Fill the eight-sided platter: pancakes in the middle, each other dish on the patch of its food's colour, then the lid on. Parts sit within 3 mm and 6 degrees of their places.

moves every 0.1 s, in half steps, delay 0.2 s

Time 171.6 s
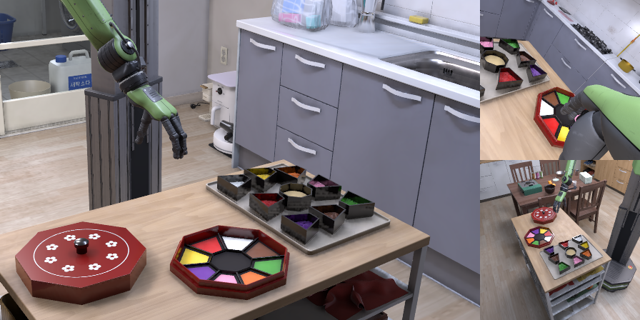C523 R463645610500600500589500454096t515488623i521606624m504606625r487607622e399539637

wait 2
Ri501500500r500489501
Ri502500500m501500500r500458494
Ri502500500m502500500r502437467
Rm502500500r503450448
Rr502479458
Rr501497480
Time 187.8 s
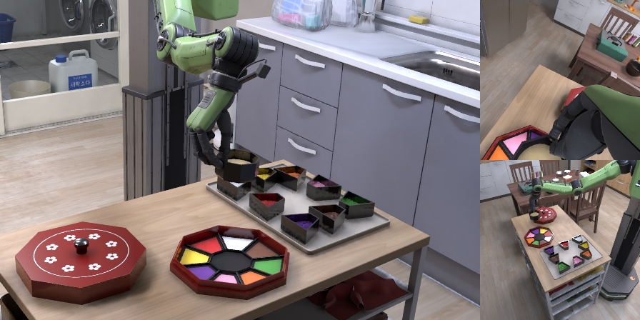C523 R497633563527596501420523444000t515540625i524554625m507553625r490543556e470598641

R500542500e500544500
R500542500e500544500
R500544500e500544500
R500546500e500544500
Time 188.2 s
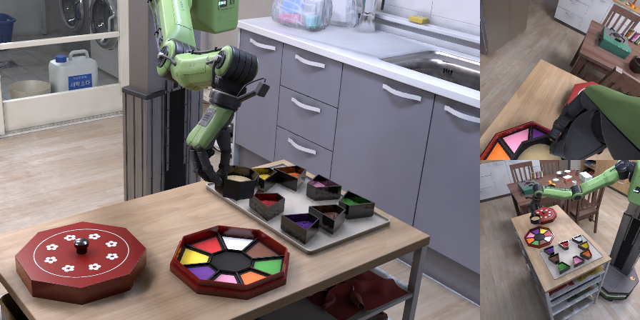C523 R498642563527596500420523444000t515539625i524554625m507553625r490543556e470607641

R501544503e500544500
R501542503e500544500
R500540500e500542500
R500540500e500542500
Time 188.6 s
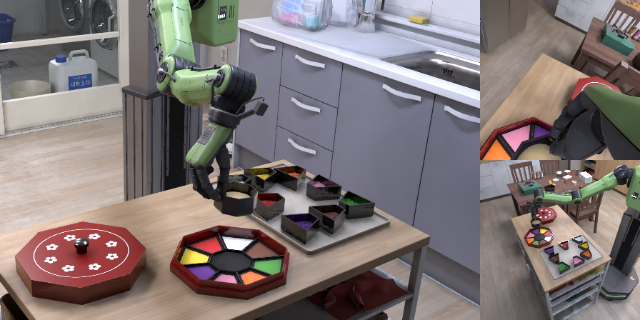C523 R498652563527596501420523444000t515539625i524554625m507553625r490543556e470617641

R500540500m499493497e500542500
R500544500e500544500
R500544500e500544500
R500542500e500544500
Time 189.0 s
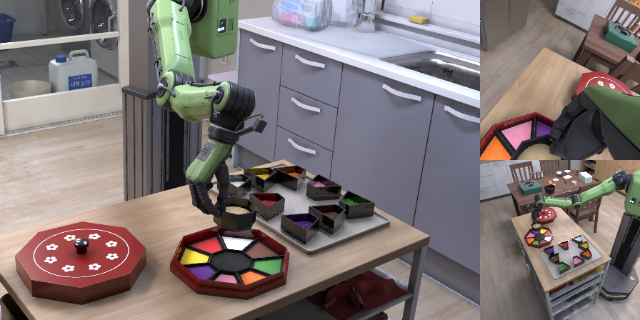C523 R497661563527596500420523444000t515539625i524554625m506553625r490543556e470626641

R502534501e501542498
R502526501e501534498
R500516500e501522498
R500508500
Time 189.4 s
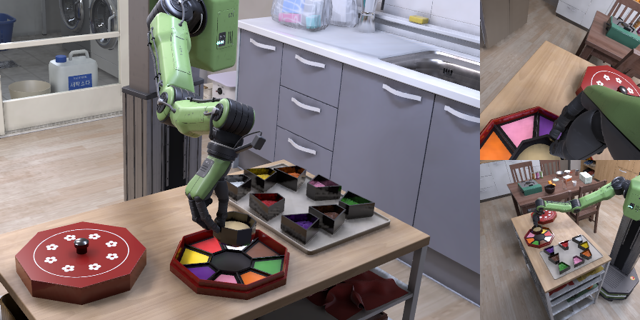C523 R498668563527596500420523444000t515539625i524554625m506553625r490543556e471634641

hold
hold
hold
R502504501499492502500
